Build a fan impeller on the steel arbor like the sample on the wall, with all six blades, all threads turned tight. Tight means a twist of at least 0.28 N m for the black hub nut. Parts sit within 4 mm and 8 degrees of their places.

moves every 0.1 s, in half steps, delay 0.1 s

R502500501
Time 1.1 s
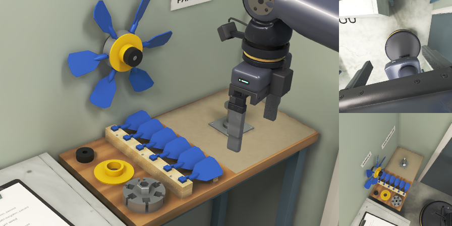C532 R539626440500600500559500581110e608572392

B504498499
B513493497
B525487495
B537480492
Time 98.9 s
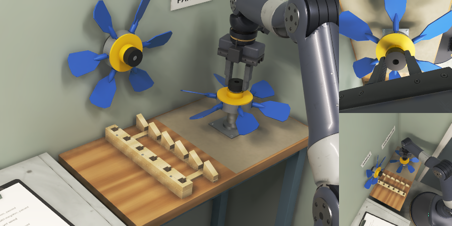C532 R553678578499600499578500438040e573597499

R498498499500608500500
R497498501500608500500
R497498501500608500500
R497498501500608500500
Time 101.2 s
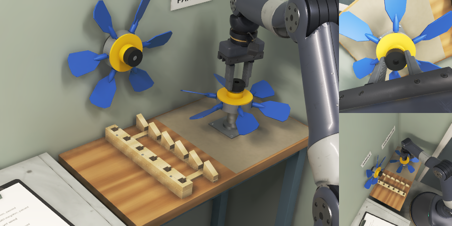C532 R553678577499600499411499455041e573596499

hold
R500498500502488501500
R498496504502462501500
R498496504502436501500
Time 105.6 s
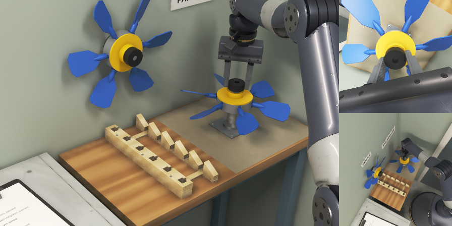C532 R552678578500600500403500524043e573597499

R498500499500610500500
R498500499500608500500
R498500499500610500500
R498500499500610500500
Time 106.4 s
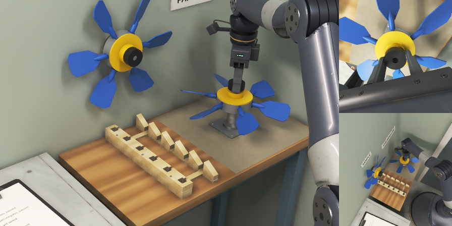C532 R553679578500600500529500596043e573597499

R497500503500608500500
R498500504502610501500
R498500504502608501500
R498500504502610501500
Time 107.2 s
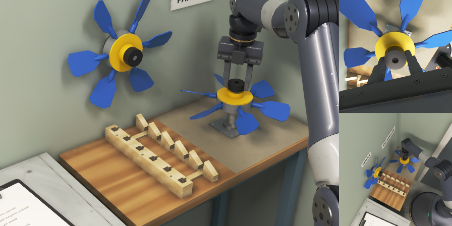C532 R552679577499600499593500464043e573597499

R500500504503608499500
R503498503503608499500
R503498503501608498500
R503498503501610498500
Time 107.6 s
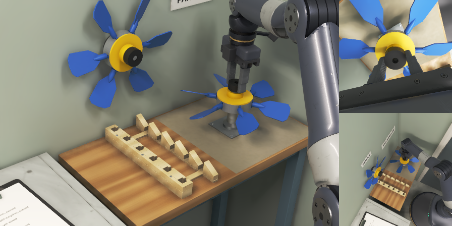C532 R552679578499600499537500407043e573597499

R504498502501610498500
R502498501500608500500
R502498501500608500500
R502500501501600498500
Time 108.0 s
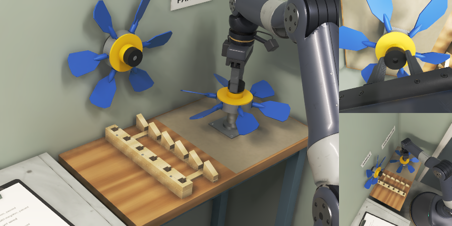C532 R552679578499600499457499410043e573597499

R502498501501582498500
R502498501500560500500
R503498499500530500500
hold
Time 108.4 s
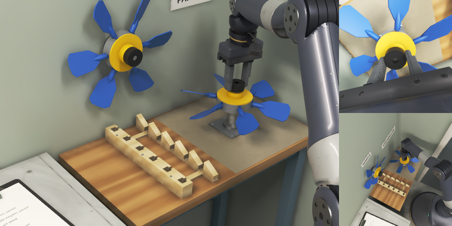C532 R552679578499600500413499451043e573597499

hold
R501498498500500500510
R501498498500500500509
hold
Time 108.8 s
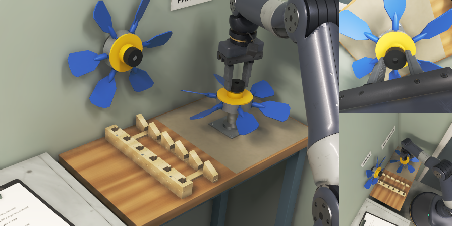C532 R552679578499600500411499455043e573597499

hold
R501500498500498500500
R501500498500476500500
R501500498500448500500
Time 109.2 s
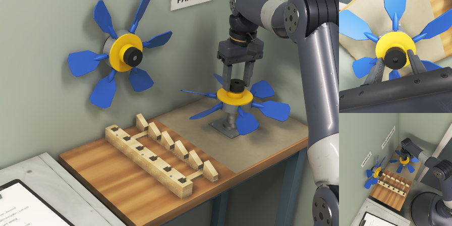C532 R552679578499600500411499454052e573597499

R501498498500422500500
R500498500502404501500
R500498500502394501500
R501498498500392500500
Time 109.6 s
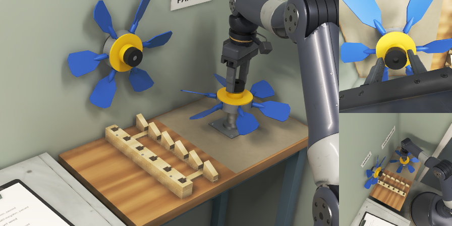C532 R552679578499600500448500415052e573597499

R501498498500390500500
R501500498500390500500
R501500498500392500500
R501498498500392500500
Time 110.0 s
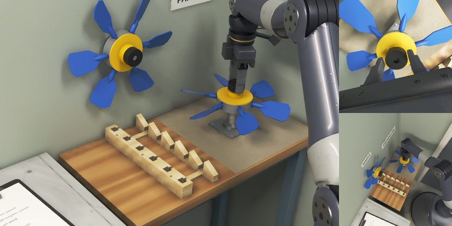C532 R552679578500600500527500404052e573597499

R501498498500390500500
R503498499500392500500
R501498498499392502500
R501498498499390502500
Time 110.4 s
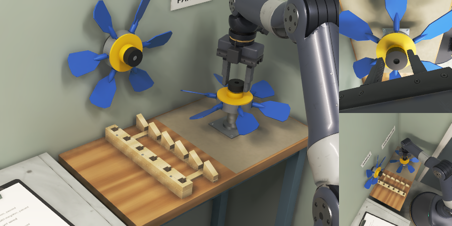C532 R552679578500600500589500454052e573597499

R501500498500390500500
R501500498500392500500
R501498498502392501500
R501498498502392501500
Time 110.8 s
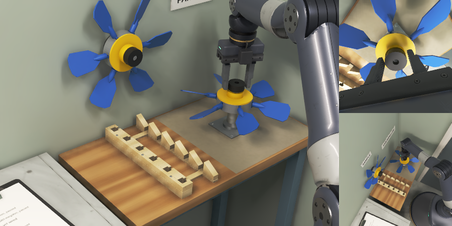C532 R552679578499600499594501535052e573597499

R501498498500392500500
R501498498500390500500
R501498498500390500500
R503498499500390500500
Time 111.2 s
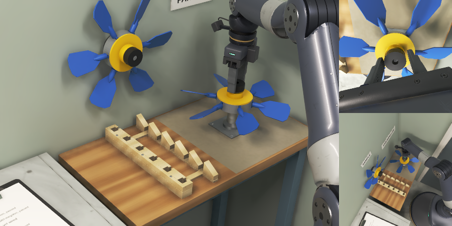C532 R552679578499600499539501592052e573597499

R501500498500392500500
R501500498502392501500
R501498498502390501500
R501498498500392500500
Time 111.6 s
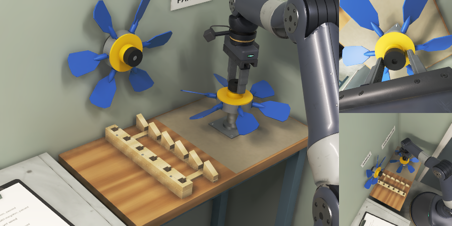C532 R552679578500600500458500591052e573597499

R501498498500392500500
R501498498500394500500
R501498498500408500500
R501500498500426500500
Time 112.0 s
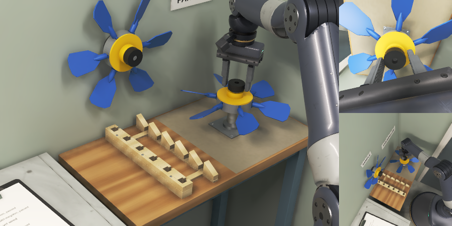C532 R552679578500600500405500533052e573597499

R501500498500456500500
hold
hold
R501498498502500501484
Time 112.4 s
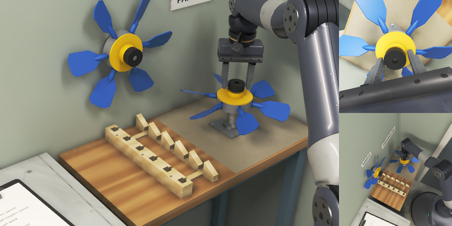C532 R552679578500600500400500497052e573597499

hold
hold
R500498500
R500498500500502500500
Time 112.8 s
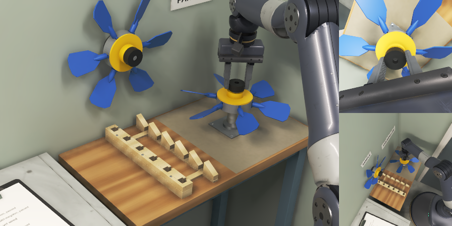C532 R552679578500600500400500497042e573596499

R500498500499524502494
R500498500500552500500
R500498500500578500500
R500498500500598500500
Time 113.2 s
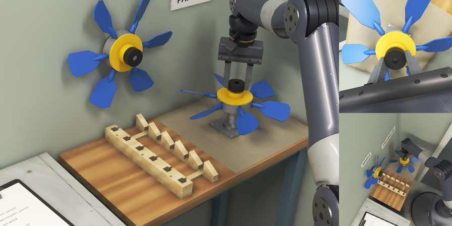C532 R552679578500600500403500523041e573597499

R500498500500608500500
R500498500500608500500
R498498499500610500500
R498498499500610500500
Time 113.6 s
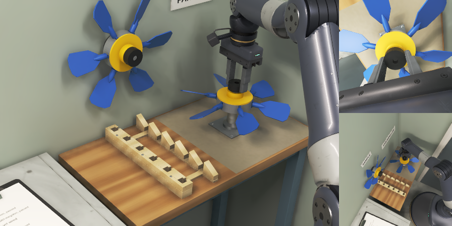C532 R553679578500600500448500585041e573597499

R497498501500610500500
R497498501500610500500
R497498501500612500500
R497498501500610500500
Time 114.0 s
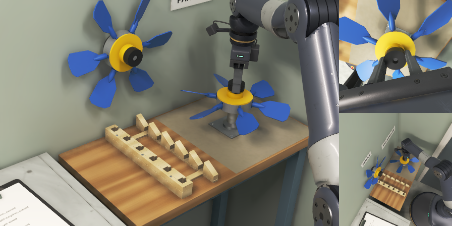C532 R553679578500600500518501598041e573597499

R499498502500610500500
R498498504502610501500
R498498504502610501500
R498498504502610501500
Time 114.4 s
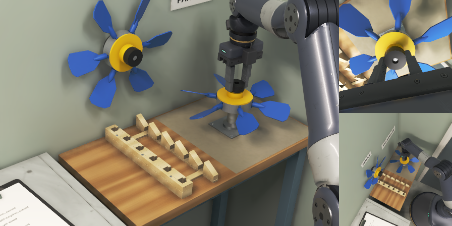C532 R552679578500600499589501545041e573597499

R498498504502610501500
R499498502502610501500
R501498503501610498500
R501498503501612498500
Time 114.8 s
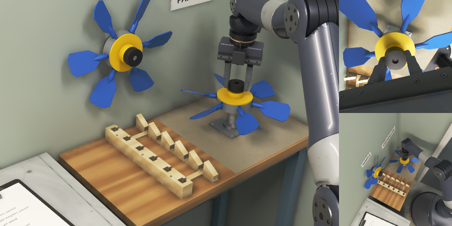C532 R552679578499600499594500466041e573597499

R501498503503612499500
R501498503502610501500
R501498503500610500500
R501498503500610500500
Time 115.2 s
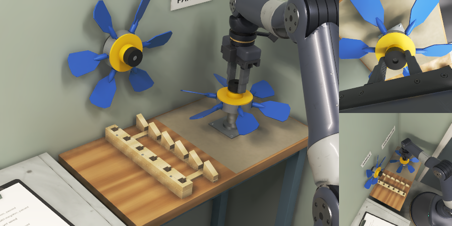C532 R552679578499600499539500408041e573597499

R501498503501612498500
R501498503501610498500
R502498501500608500500
R502498501502608501500
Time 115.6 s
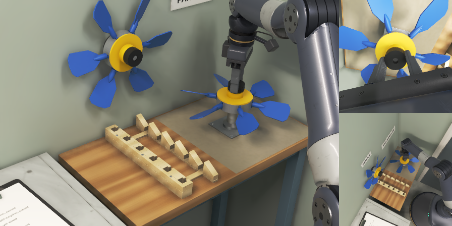C532 R552679578500600499458499409041e573597499

R502498501503594499500
R502498501500572500500
R502498501500542500500
R500498500501516498500
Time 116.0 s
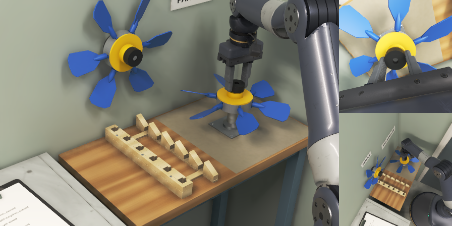C532 R552679578499600499413499451041e573597499

hold
hold
R500498500500500500511
hold
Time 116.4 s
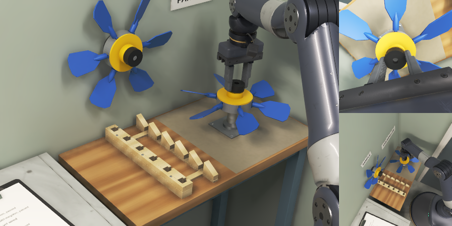C532 R552679578500600499411499454041e573597499

hold
hold
R501500498502488501500
R501500498502464501500
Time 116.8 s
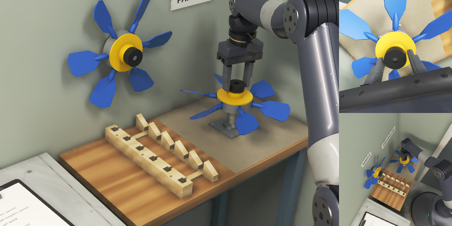C532 R552679578500600500412499453052e573597499

R503498499500436500500
R503498499500412500500
R501498498500396500500
R501498498500392500500
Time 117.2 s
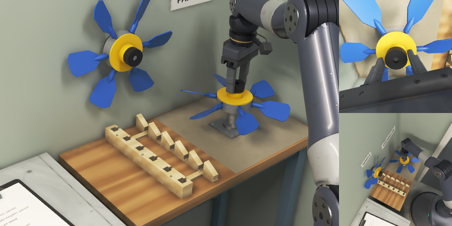C532 R552679578499600500448500415052e573597499

R501498498500392500500
R501500498500392500500
R501500498500392500500
R501498498499392502500
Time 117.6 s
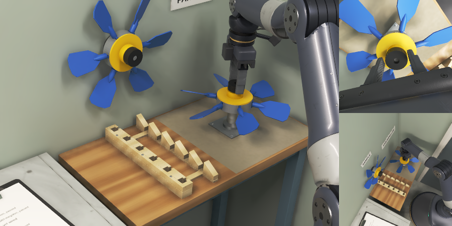C532 R552679578500600500527500404052e573597499

R501498498499390502500
R501498498500392500500
R501500498500390500500
R501498498500390500500
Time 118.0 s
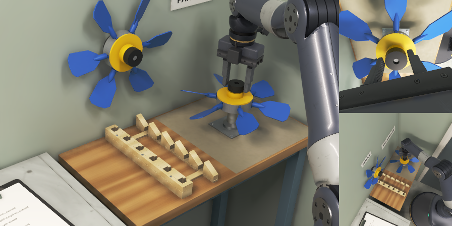C532 R552679578500600499589500455052e573597499

R501498498502392501500
R501498498502392501500
R501498498500392500500
R501498498500390500500
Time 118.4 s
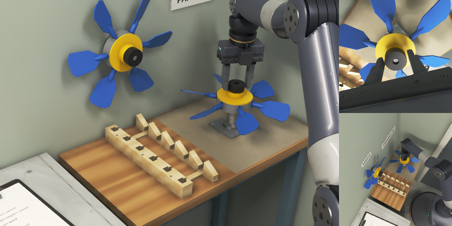C532 R552679578500600500594500535052e573597499

R501500498500392500500
R501500498500392500500
R501498498500390500500
R501498498500392500500
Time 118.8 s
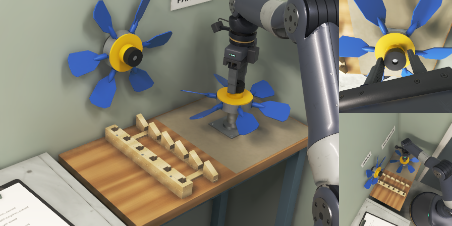C532 R552679578500600500539500592052e573597499

R501498498500390500500
R501498498500390500500
R501498498500392500500
R501498498500392500500
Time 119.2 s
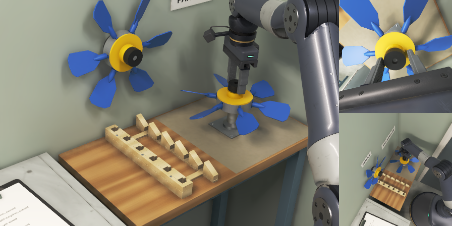C532 R552679578500600500459500591052e573597499

R500500500500390500500
R500500500499392502500
R501498498499400502500
R503498499502418501500
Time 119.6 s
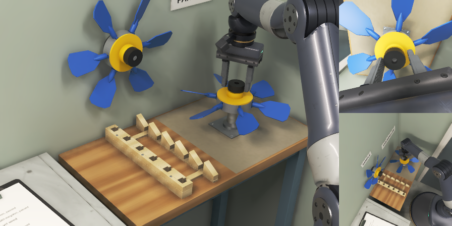C532 R552679578500600499405500532052e573597500

R503498499502442501500
R501498498500472500500
R501498498500492500500
hold
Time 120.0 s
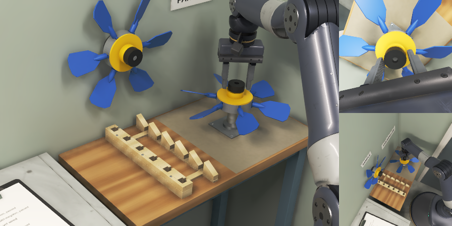C532 R552679578500600500400500498052e573597499

R501500498500500500483
hold
R501498498
hold
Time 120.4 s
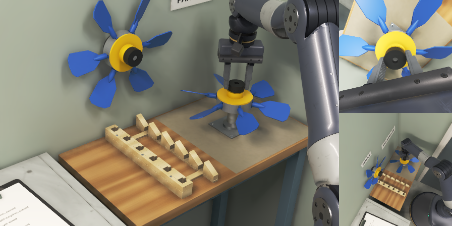C532 R552679578500600500400500497043e573597499

R501498498500512500500
R501498498500538500500
R501498498500564500500
R501498498500588500500
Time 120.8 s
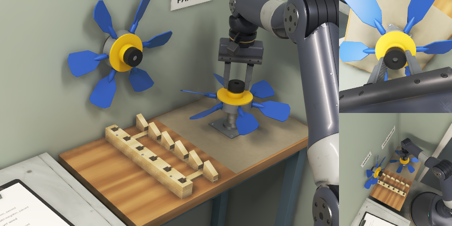C532 R552679578500600500401500517043e573597499

R499498497500602500500
R499498497500608500500
R498498499500610500500
R498498499500610500500
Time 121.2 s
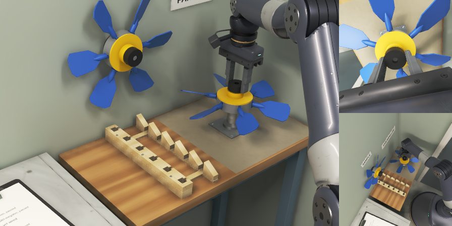C532 R553679578499600500440500580043e573597499

R498498499500608500500
R497498501500608500500
R497498501498608499500
R497498501498610499500
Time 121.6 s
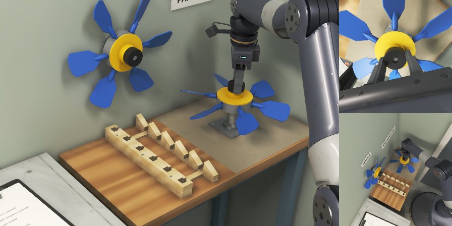C532 R553679578499600500518500598043e573597499

R497498503500610500500
R497498503500610500500
R497498503500610500500
R498498504502608501500
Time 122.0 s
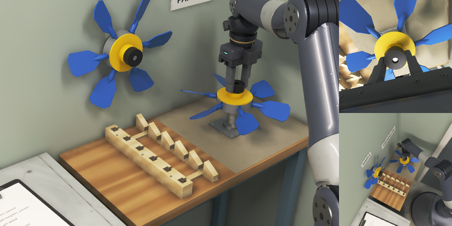C532 R553680577500600499584501554043e573597499

R498498504502610501500
R498498504503610499500
R500498504503608499500
R500498504503610499500
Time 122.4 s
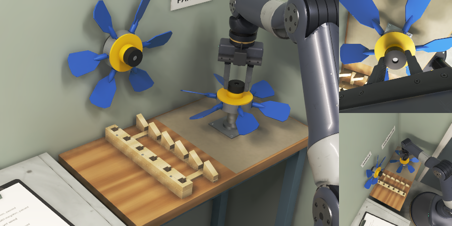C532 R552680577499600499597500474043e573597499

R500498504501610498500
R500498504501610498500
R503498503501610498500
R503498503501610498500
